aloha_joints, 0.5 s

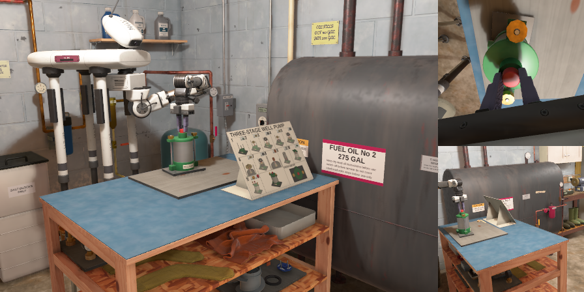R joints -38 105 72 129 66 92 18, 533 -182 216, -1 -3 -100, 92 -39 1, 26. Torso joints 674. Base. Camera 1122 -1962 542, -22 95 -21, 97 22 -1
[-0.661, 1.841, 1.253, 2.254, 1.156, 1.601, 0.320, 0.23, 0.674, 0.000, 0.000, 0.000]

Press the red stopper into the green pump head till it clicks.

[-0.658, 1.822, 1.300, 2.268, 1.195, 1.579, 0.319, 0.16, 0.673, 0.000, 0.000, 0.000]
